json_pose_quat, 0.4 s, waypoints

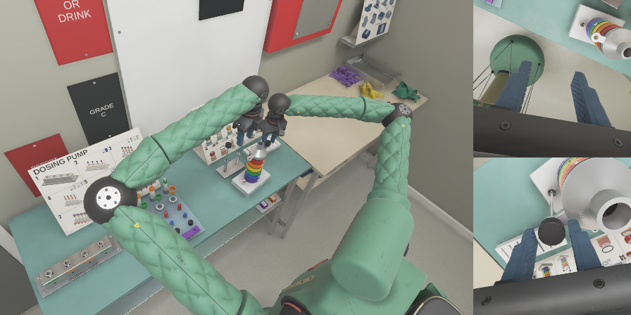R 658 -316 249, 0 0 -100, 26 97 0, 36. L 610 -100 428, 0 0 -100, 19 -98 0, 46. Base. Camera 130 460 1152, 44 -49 -75, -64 -76 12
{"right": {"position": [0.658, -0.316, 0.249], "rotation": [0.001, -0.130, -0.992, -0.001], "gripper": 0.036}, "left": {"position": [0.610, -0.100, 0.428], "rotation": [0.002, 0.995, 0.098, 0.001], "gripper": 0.046}, "base": [0.000, 0.000, 0.000]}

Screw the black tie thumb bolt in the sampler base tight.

{"right": {"position": [0.658, -0.316, 0.248], "rotation": [-0.002, 0.294, -0.956, -0.001]}, "left": {"position": [0.611, -0.100, 0.428]}, "base": [0.000, 0.000, -0.001]}
